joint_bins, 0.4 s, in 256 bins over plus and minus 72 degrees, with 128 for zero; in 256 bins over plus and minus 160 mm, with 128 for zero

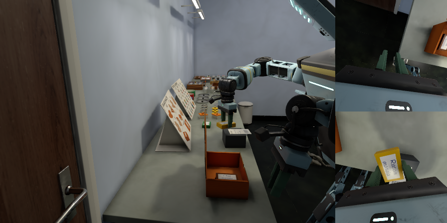R joints 123 66 -116 116 90 -78 23, 416 -345 139, -1 -1 -100, 43 -90 1, 54. L joints 141 79 -122 137 81 -76 56, 373 332 200, 26 -1 -96, -5 -100 0, 22. Torso joints 469. Base. Camera 558 873 552, 14 -95 -27, -99 -13 -4

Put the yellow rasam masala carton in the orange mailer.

126 105 131 128 131 132 164 118 128 128 128 128 128 128 128 52 128 128 128 128
